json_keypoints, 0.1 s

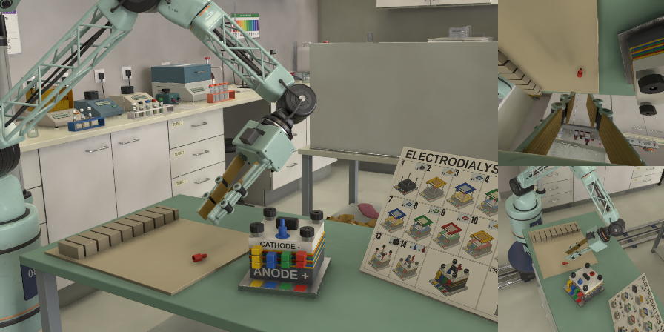R 713 -194 980, -54 -53 -65, 73 -68 -5, 32. Base. Camera 1005 -1465 1397, -15 96 -23, 99 15 -3
{"arm": {"points": [777.1, -129.8, 1057.8, 693.4, -176.2, 980.9, 731.6, -211.5, 978.3]}, "base": [0.0, 0.0, 0.000]}

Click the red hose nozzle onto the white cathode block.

{"arm": {"points": [779.1, -119.2, 1031.3, 688.3, -173.4, 968.9, 725.4, -209.8, 968.2]}, "base": [0.1, 0.1, 0.000]}
